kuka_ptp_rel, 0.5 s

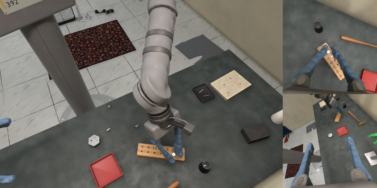R joints 37 62 -27 102 -95 90 -65, 515 -259 218, 14 77 -62, 92 -34 -21, 124. L joints 84 16 -108 64 -129 61 45, 745 92 36, 47 -3 -88, -1 -100 3, 17. Camera 848 -91 667, -46 33 -82, 63 78 -4

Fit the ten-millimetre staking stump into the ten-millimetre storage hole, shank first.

L: PTP_REL {A1 1.10, A2 0.69, A3 0.06, A4 1.61, A5 0.24, A6 0.82, A7 -0.41}
L: GRIP(17.0)
